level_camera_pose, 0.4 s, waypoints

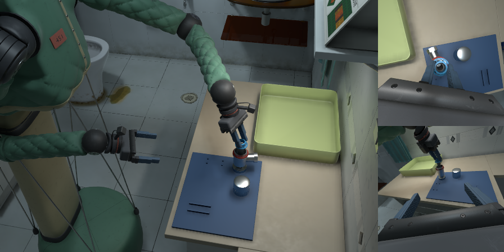R -157 1085 1044, 94 31 13, 14 0 -99, 110. L 155 1112 1095, 33 91 -24, -59 1 -81, 30. Camera 2050, -2 69 73, 100 3 0
R461771511594531513514500401110 L539778524533591476441501419030

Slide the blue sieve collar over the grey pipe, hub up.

R461771511594530513514500401110 L538779524533591476441501419028
